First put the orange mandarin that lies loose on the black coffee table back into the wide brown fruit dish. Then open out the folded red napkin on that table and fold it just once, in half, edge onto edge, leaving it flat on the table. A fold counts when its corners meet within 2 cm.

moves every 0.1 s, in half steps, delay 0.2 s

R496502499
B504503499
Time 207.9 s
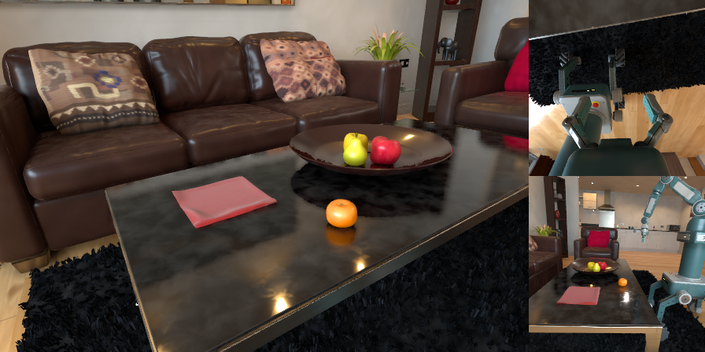C521 R652513393500600500590500544070

B511509500
B520518501
B529527502
B535535505
B537541510
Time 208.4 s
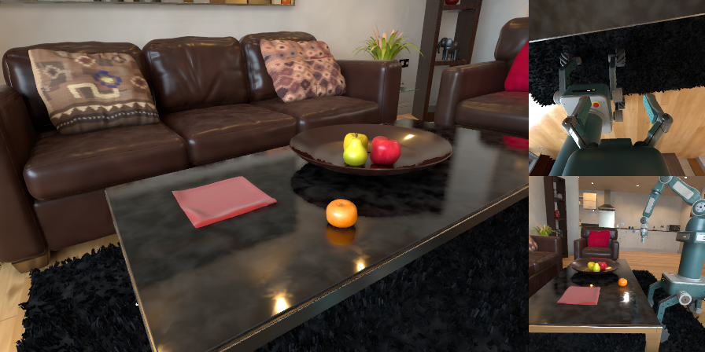C521 R647513395499600500590501544070

B540546513
B543547512
B541545512
B540544512
B539544511
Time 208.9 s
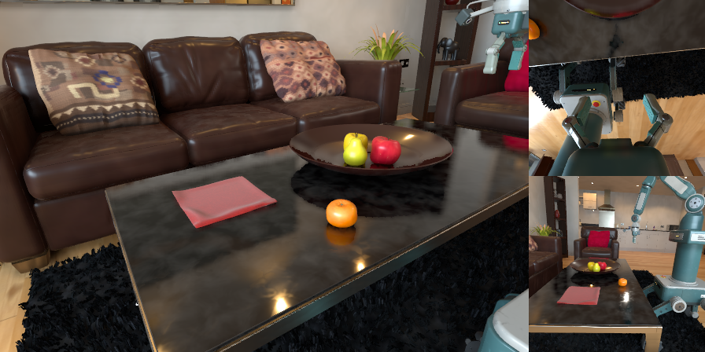C521 R605513404500600500588500548070

B537543510
B535541509
B531536508
B525529507
B519521505
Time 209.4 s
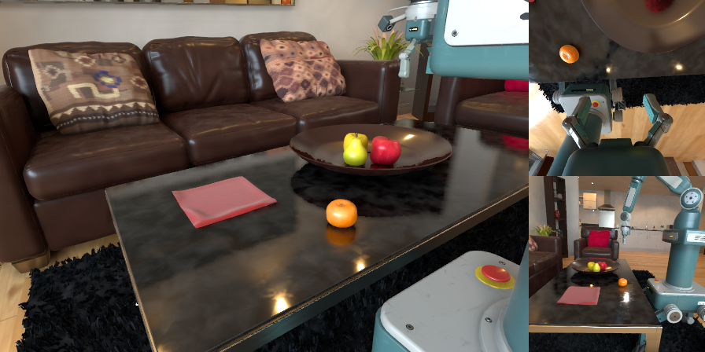C521 R575513410500600500586500550070

B512513503
hold
hold
hold
hold
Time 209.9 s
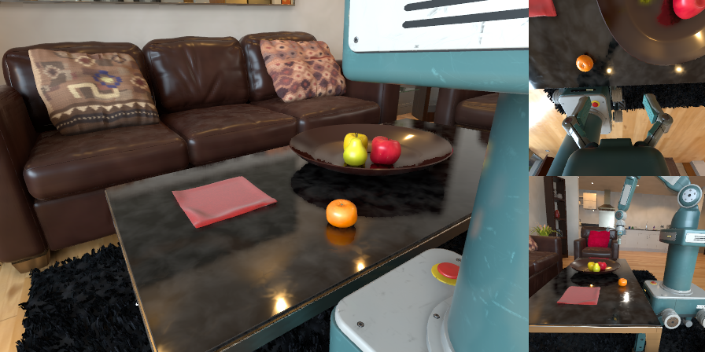C521 R562513412500600500586500552070

hold
hold
hold
hold
hold
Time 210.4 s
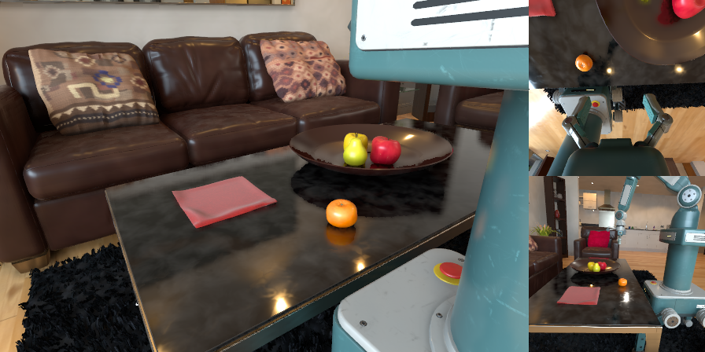C521 R563513412500600500586500552070

hold
R495512493
R488526486500502500500
R477544478500506500500
R467560470500508500500
R461570465500508500500
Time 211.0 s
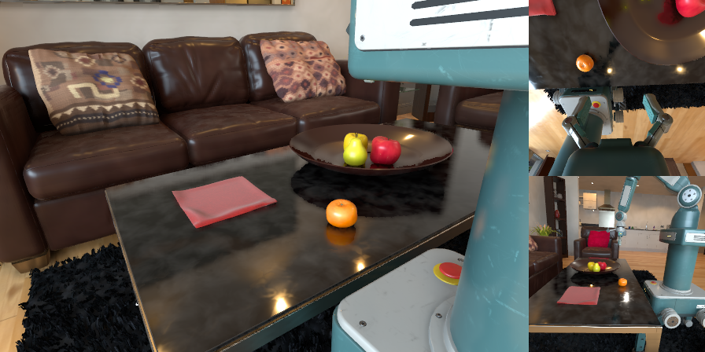C521 R561517410500600500586500550070

R460576461500508500500
R458580458496508499500
R458580458494508499500
R458578462500508500500
R458578462506508501500
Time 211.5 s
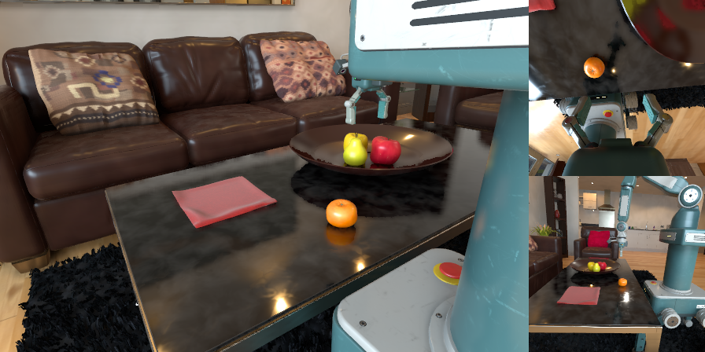C521 R550537400501600498590501543070

R465576468
R470570473
R479552480502500502500
R488534488
hold
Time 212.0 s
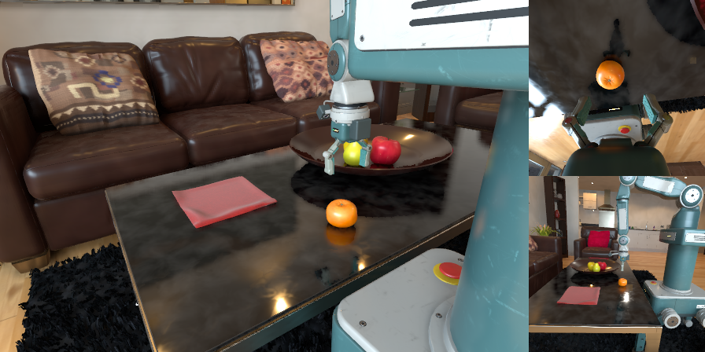C521 R540556392501600499592500539070

R500506498500500500500
hold
hold
R500512498
R501526496
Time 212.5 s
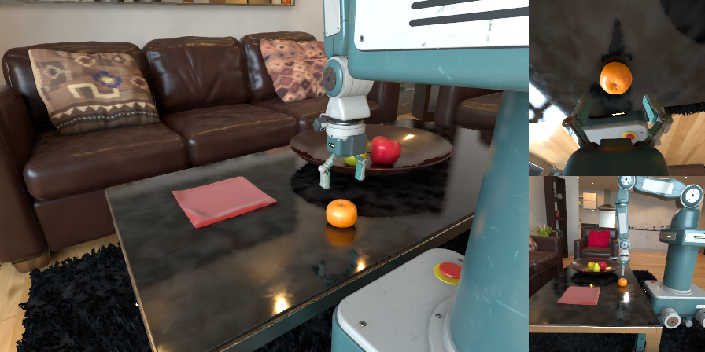C521 R539560390500600500592500539070

R501542496
R501552494
R501554496
R500548498
R500540498
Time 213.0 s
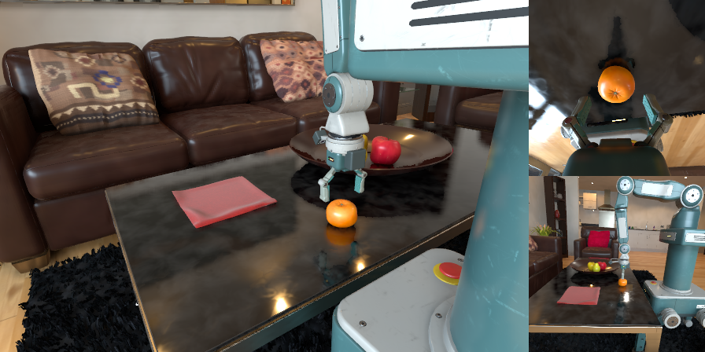C521 R539569389500600500592500539070

R502530498
R502516500
hold
hold
R500500500500500500487
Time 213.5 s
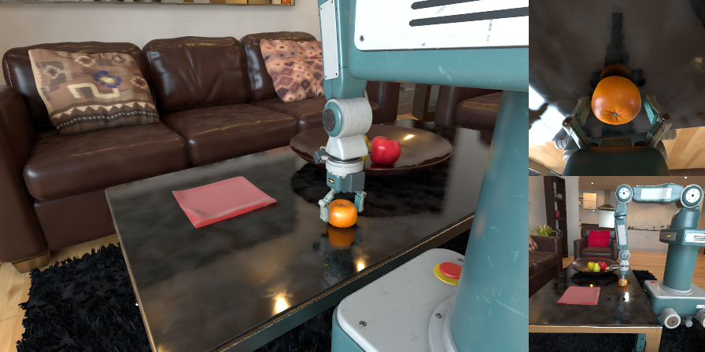C521 R539578389500600500592500539070

hold
hold
hold
hold
R500504500500500500496
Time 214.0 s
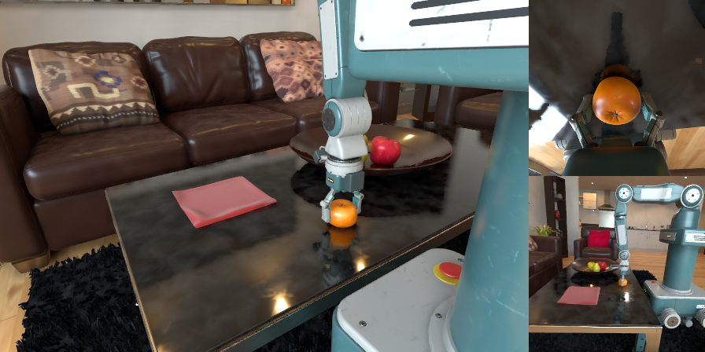C521 R539578389500600500592500539060

hold
hold
R502488500500502500500
R504470503500506500500
R505444507500510500500
R508422512500512500500
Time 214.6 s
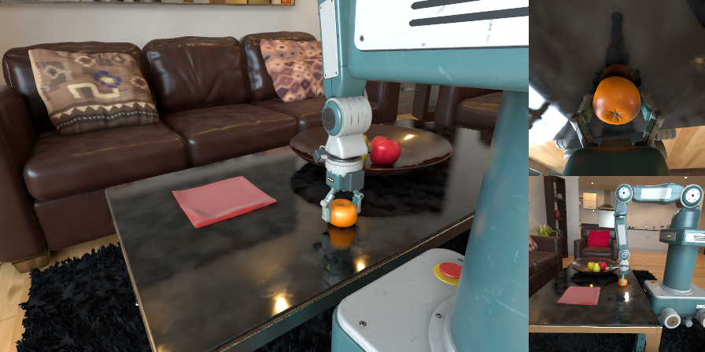C521 R539575389500600500592500538059

R518414523500514500500
R528420539500518500500
R539444559496518499500
R548470575494518499500
R555488584498516500500
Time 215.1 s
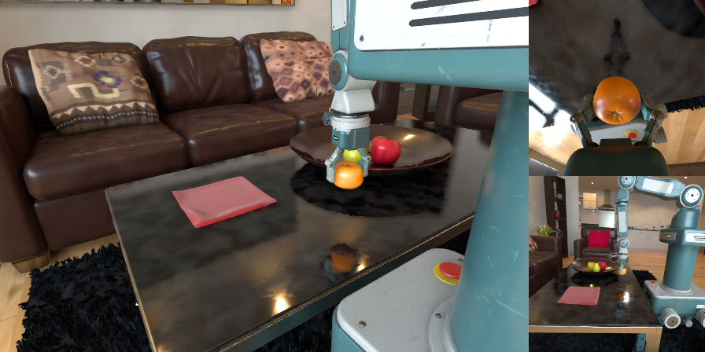C521 R544555397500600500597500525059

R556498587504516501500
R556502587506516499500
R556502587504514499500
R556500587502514500500
R556500587500516500500
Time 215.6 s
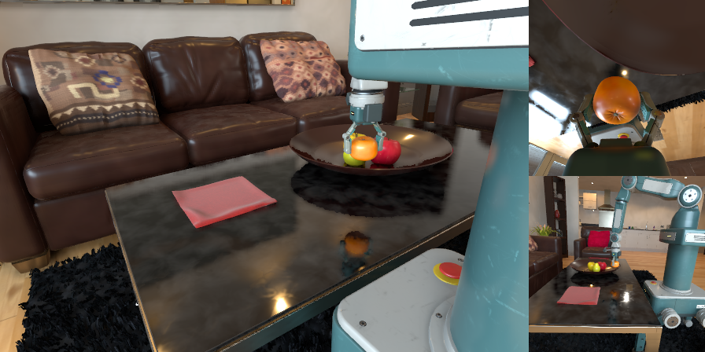C521 R557552418500600500599500511059

R555506584500516500500
R551514582502516500500
R540532564502512498500
R527550543
R516564525500502500500
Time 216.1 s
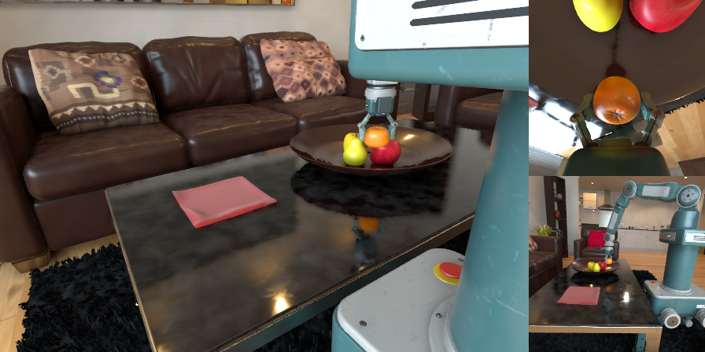C521 R572553442499600500600500496059

R508568512
R503558505
R500542502
R500520502
hold
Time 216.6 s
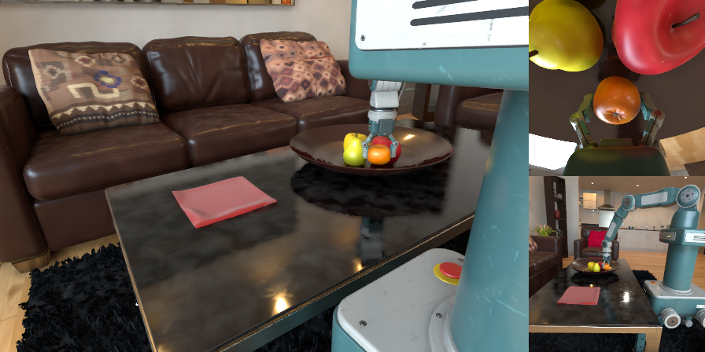C521 R577570448500600499600500493059

R500500500
hold
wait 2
R498502500
R500508500
R500512500
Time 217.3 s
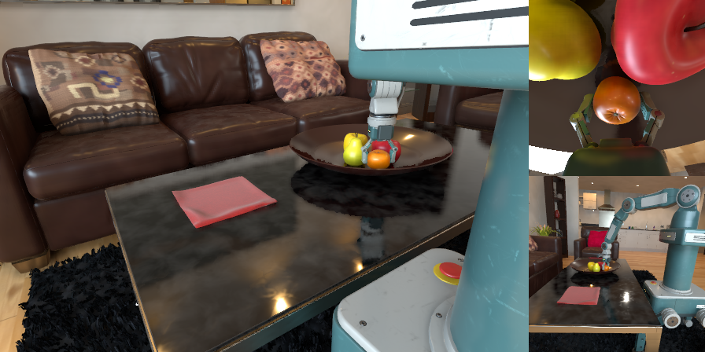C521 R577572449500600500600500494059

R500512498
R500512500
R500500500
hold
hold
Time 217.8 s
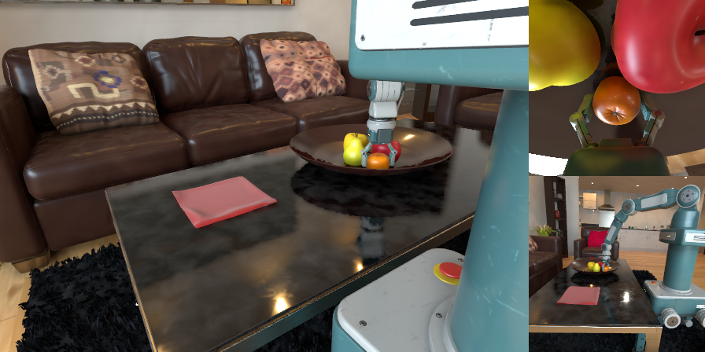C521 R577574449500600500600500494059

hold
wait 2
R500502498500500500511
hold
R498500500
hold
